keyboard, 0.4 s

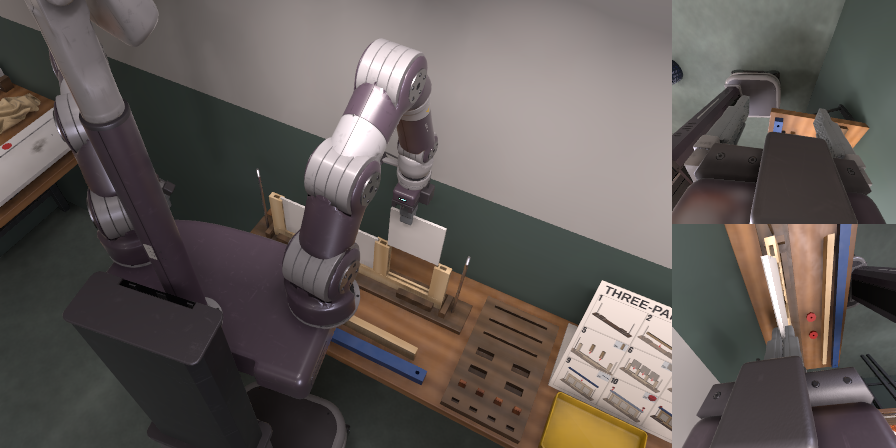R 147 950 778, 0 100 1, -49 1 -87, 5. L -493 1073 891, 0 100 -1, 49 1 87, 94. Base. Camera 1276, -1 78 62, 100 2 0

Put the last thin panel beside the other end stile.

R> d1 f7 w4 x5
